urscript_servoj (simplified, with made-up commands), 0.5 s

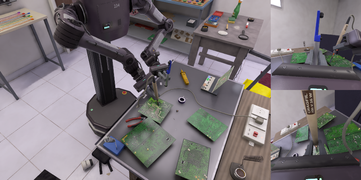R joints 102 21 -130 110 -28 -53 -11, 560 -21 189, 81 18 -56, 3 -96 -27, 17. L joints 19 49 -83 111 63 -8 -146, 494 121 196, 96 -26 5, -26 -97 0, 18. Torso joints 683. Base. Camera 994 -490 847, -57 44 -70, 61 79 0
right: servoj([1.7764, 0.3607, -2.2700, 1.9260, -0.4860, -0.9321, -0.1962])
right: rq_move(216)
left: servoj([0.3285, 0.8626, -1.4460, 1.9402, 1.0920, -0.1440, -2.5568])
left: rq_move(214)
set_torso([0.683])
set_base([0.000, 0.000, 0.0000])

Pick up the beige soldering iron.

right: servoj([1.7633, 0.3650, -2.2741, 1.9279, -0.4481, -0.9674, -0.2521])
right: rq_move(255)
left: servoj([0.3273, 0.8604, -1.4465, 1.9359, 1.0929, -0.1414, -2.5553])
left: rq_move(255)
set_torso([0.684])
